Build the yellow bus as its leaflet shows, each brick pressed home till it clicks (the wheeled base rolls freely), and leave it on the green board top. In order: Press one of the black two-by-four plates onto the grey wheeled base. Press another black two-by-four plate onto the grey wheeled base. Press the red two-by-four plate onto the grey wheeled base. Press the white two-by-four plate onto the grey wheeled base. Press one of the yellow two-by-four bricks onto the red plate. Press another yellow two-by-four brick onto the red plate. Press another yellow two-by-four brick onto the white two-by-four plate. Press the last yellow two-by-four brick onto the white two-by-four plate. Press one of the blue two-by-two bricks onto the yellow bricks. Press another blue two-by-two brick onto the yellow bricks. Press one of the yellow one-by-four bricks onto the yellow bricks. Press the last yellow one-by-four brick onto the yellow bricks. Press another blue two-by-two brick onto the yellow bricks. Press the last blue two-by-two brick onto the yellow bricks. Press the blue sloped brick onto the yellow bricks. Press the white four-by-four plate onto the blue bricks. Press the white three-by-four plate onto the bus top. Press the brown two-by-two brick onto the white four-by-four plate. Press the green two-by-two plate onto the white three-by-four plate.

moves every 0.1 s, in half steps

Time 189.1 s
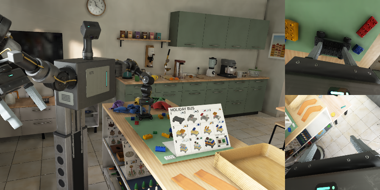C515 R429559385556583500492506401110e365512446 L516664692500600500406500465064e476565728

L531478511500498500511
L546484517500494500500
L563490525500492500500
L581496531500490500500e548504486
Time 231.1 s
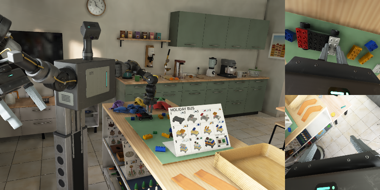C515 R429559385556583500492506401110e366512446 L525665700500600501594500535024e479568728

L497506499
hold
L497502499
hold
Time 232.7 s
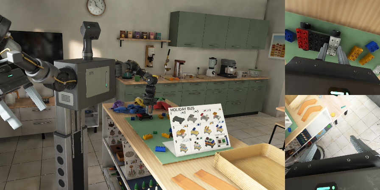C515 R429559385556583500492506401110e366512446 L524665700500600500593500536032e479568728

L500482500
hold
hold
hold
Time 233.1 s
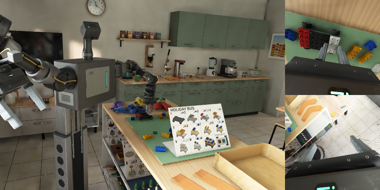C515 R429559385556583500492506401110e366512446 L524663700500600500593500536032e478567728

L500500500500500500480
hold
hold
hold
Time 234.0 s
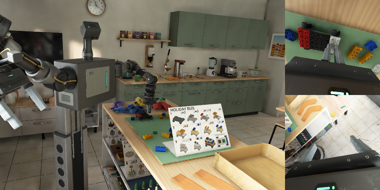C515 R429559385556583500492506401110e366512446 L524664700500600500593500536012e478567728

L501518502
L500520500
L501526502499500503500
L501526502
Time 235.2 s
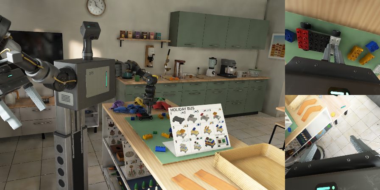C515 R429559385556583500492506401110e366512446 L524665700500600500593500536012e478568728

hold
L503498501
L503492501
L512488502500502500500
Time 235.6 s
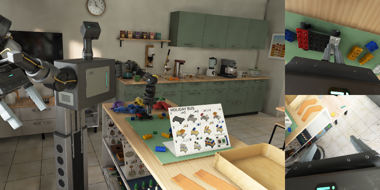C515 R429559385556583500492506401110e366512446 L524665700500600500593500536012e478568728

L525488502500504500531
L542492502500506500500
L556496504500508500500
L570504507500510500500
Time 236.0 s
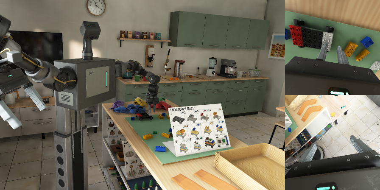C515 R429559385556583500492506401110e366512446 L530663701500600500594500533031e484567726

L580512509500510500500
L575516507500510500500
L561516506500510500500
L545514505
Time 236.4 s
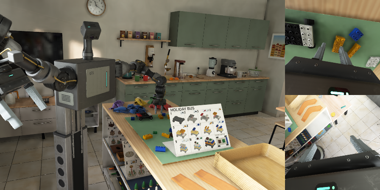C515 R430559385556583500492506401110e366512446 L547666702499600500597501525043e498566721

L532514504502504499500
L516510502
hold
hold
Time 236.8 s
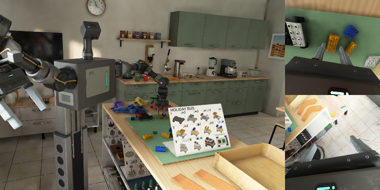C515 R429559385556583500492506401110e366512446 L551668703500600500597500523043e502566718

hold
L499510503
L499520503
L498526501
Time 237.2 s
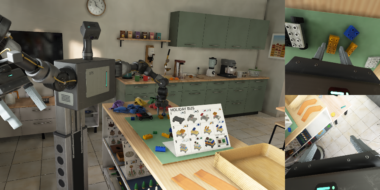C515 R429559385556583500492506401110e366512446 L551670703500600500597500523043e503566718

L500526500
L500520500
L500514500
hold
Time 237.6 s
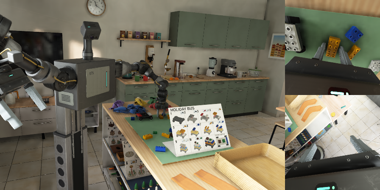C515 R429559385556583500492506401110e366512446 L551674703500600500597500523043e505566716

L500502500
hold
L500500500500500500460
L500500500500500500460
L500500500500500500460
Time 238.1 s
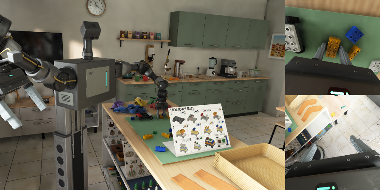C515 R429559385556583500492506401110e366512446 L551675703500600500597500523038e505566716

L500500500500500500462
hold
hold
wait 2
L485470496500516500500
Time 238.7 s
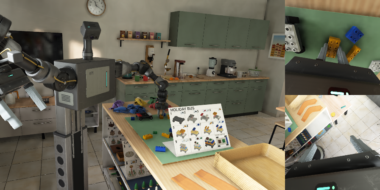C515 R429559385556583500492506401110e366512446 L551675703500600500597500523030e505566716

L473440492500532500500
L463432490499540498500
L460442489498542501500
L458458488499542503500
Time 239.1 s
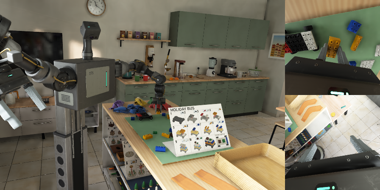C515 R429559385556583500492506401110e366512446 L544663701501600500600499498030e495565722

L460472487501540502500
L457486486500540500500
L455494487500540500500
L452498486500540500500e470502511
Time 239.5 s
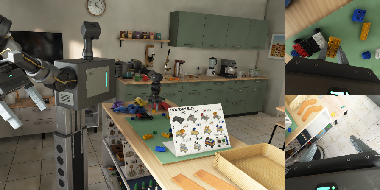C515 R429559385556583500492506401110e366512446 L535659698500600500594500467030e487565725

L455500487500540500500e472504510
L454500485498542501500e467506510
L455500487498540501500
L457500486500540500500
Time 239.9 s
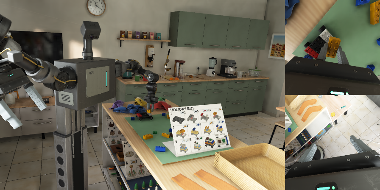C515 R429559385556583500492506401110e366512446 L525659695500600500581500441030e481565727

L455502487500540500500
L454500485500540500500
L454500485500540500500e479484507
L455504487500540500500e481482506
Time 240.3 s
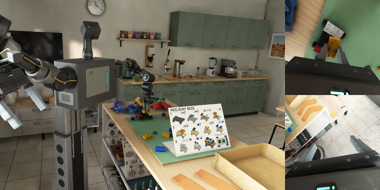C515 R429559385556583500492506401110e366512446 L517659692501600500564500423030e476564728

L457508486498538501500
L462510488498534501500
L466510491500530500500
L475508493500522500500
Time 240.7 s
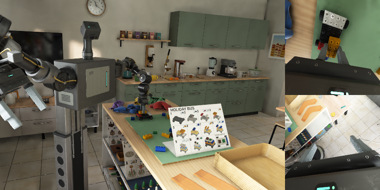C515 R429559385556583500492506401110e366512446 L509661690501600500541500409030e473562729

L482508494500516500500
L492506497
hold
hold
hold
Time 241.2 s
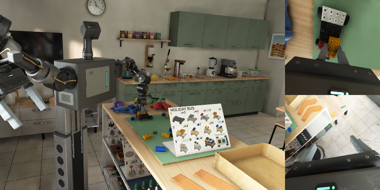C515 R429559385556583500492506401110e366512446 L507662689501600500536499407030e472562729

L503500501
L503500503
L503504503
L501510502
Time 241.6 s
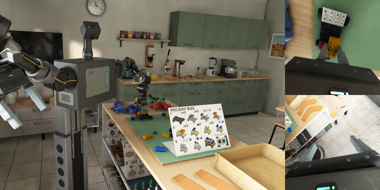C515 R429559385556583500492506401110e366512446 L508662690500600500536500407030e472562729

L500510500
L502506499
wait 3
L499500498
hold
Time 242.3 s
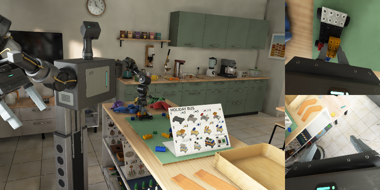C515 R429559385556583500492506401110e366512446 L508664690501600500536500407030e473562729

L499504498
L498506501
L498510501
L501516502
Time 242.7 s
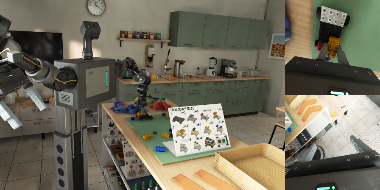C515 R429559385556583500492506401110e366512446 L507664689500600500536500407030e474562729

L502522504
L503528503498502501500
L503526503
hold
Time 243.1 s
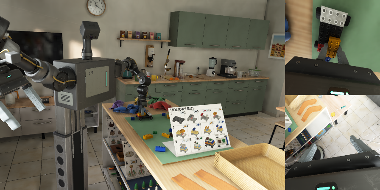C515 R429560385556583500492506401110e365512446 L507665689500600500536500407030e475562729

L501512502500500500500
L501504502e494506502
L501502502
hold
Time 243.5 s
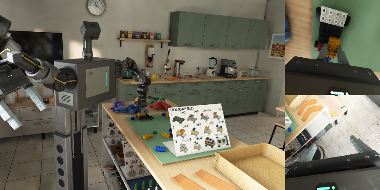C515 R429559385556583500492506401110e366512446 L508665689500600500536500407030e474563729

hold
hold
hold
hold
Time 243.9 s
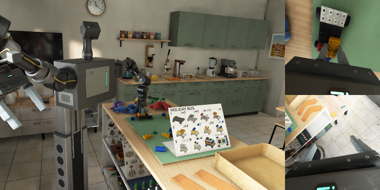C515 R429559385556583500492506401110e366512446 L507665689500600500536500407030e474563729

hold
hold
hold
hold
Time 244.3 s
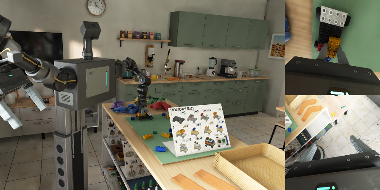C515 R429559385556583500492506401110e366512446 L508665689500600500536500407030e474563729

hold
hold
hold
hold
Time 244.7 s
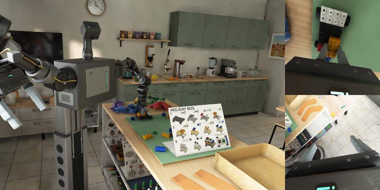C515 R429559385556583500492506401110e366512446 L508665689500600500536500407030e474563729

hold
L501502502500500500510
L501502502500500500509
hold
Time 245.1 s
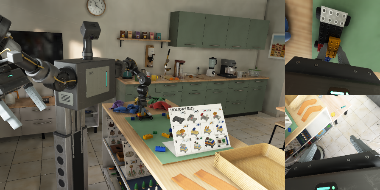C515 R429559385556583500492506401110e366512446 L508665689500600500536500407040e474563729

hold
hold
hold
L499480498
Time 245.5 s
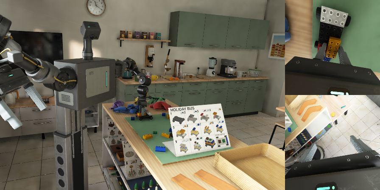C515 R429559385556583500492506401110e366512446 L508665690500600500536500407039e474563729

L501462497
L511458491500504500500
L524464481500506500536
L541474469500510500500
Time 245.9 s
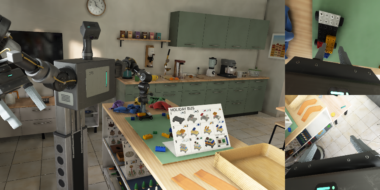C515 R429559385556583500492506401110e366512446 L510658688501600500534500406040e474561729

L557482460500514500500
L574492449501516502500
L584498438501518502500
L589500434500520500500
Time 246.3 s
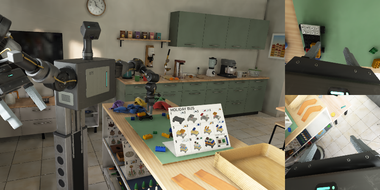C515 R429559385556583500492506401110e366512446 L524655678500600500524500403075e492563723

L591500433500522500500
L589498434500522500500
L589500434499522498500
L591500433499522498500e585504435
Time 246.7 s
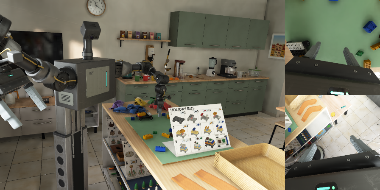C515 R429559385556583500492506401110e366512446 L542655664500600500508500400075e512565712

L590500435500520500500e582500428
L592498435500520500500e575498427
L588502436500520500500e571502422
L587508434501522497500e567504417
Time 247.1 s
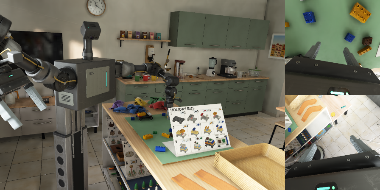C515 R429559385556583500492506401110e366512446 L563656649499600500492500400075e528565697

L585516435501522497500e560508416
L584528438499522498500e553514414
L581536441499520498500e550516409
L572540450499518498500e540516415
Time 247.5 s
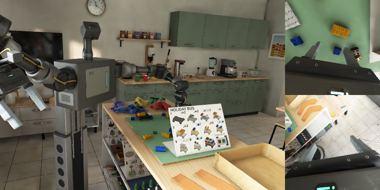C515 R429559385556583500492506401110e366512446 L580661636500600500477500403075e540567678

L557540460499514498500e528522429
L542534471499512498500
L528524479502508499500
L515512489502504499500
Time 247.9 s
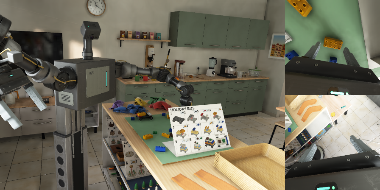C515 R429559385556583500492506401110e366512446 L588668631500600500469500405075e545571665

hold
hold
hold
hold
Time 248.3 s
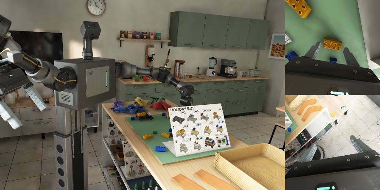C515 R429559385556583500492506401110e366512446 L588668631500600500469500405075e545572664

L498512501
L498522501
L498528501
L501526502
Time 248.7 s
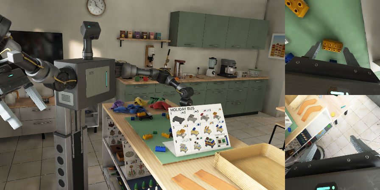C515 R429559385556583500492506401110e366512446 L588672631500600500469500405075e545574663

L499520503
L498512501
L500506500
hold
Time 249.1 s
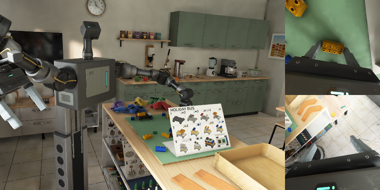C515 R429559385556583500492506401110e366512446 L588675631500600500469500405075e545575663

L500500500
L500500500500500500460
L500500500500500500460
L500500500500500500460
L500500500500500500460
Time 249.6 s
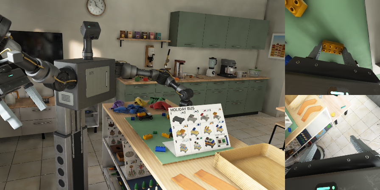C515 R429559385556583500492506401110e366512446 L588675631500600500469500405063e545576663

L500500500500500500490
L500500500500500500490
L500500500500500500490
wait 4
L493462505500504500500
L484426513500508500500
L471412523497512499500
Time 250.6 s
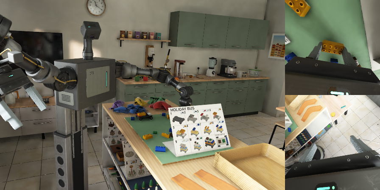C515 R430559385555583500492506401110e366512446 L587668632500600500467500406062e544571667

L456428534498516501500
L442446547501520502500
L432462555501522502500
L425480563501524502500
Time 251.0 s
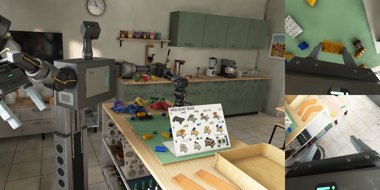C515 R429559385556583500492506401110e366512446 L576656640501600500455500411062e538565682

L416494568501526502500
L414500569498526501500
L412500570498524501500
L414500567500524500500
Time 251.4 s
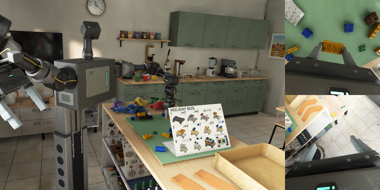C515 R429559385556583500492506401110e366512446 L559655654501600499440500420062e525564700

L414500567501526502500
L415500567501526502500
L416500568501524502500
L414500569500524500500
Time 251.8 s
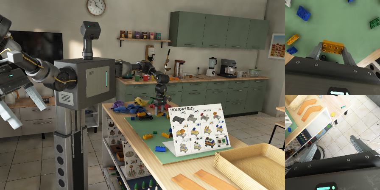C515 R429559385556583500492506401110e366512446 L541655668500600500426500432062e509564714

L414500569498524501500e399502558
L412500570498526501500e392502553
L415502567500524500500e397492544
L415504567500524500500e400472536
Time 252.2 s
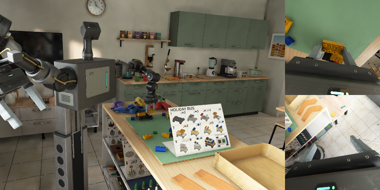C515 R429559385556583500492506401110e366512446 L524655682501600499416500446062e488564725

L417508566501524502500e401468529
L429508559500522500500
L438510548500518500500
L455510537500514500500
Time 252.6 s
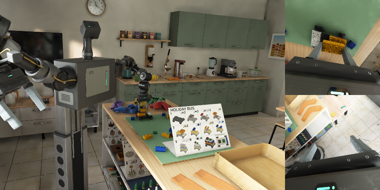C515 R429559385556583500492506401110e365512445 L509657694500600499408500460062e469558730

L468510527500510500500
L484506513
hold
hold
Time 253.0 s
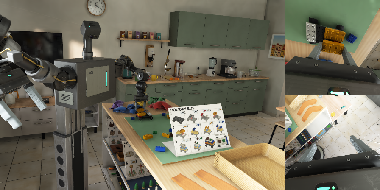C515 R429559385556583500492506401110e365512445 L504658697500600499407500464062e463557730

hold
L501506502
L501512502
L500518500
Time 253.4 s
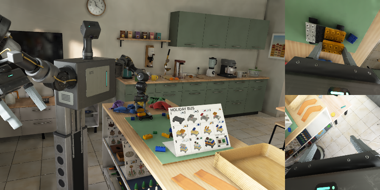C515 R429559385556583500492506401110e365512445 L504659697500600499407500464062e464558730

L500522500
L502520499
L503516497
hold
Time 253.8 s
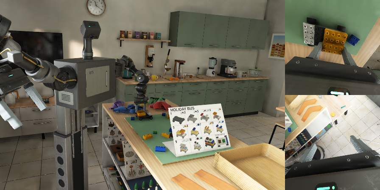C515 R429559385556583500492506401110e365512445 L505663697500600499407500464062e466559730

hold
hold
L500502500
L500506500e500506500
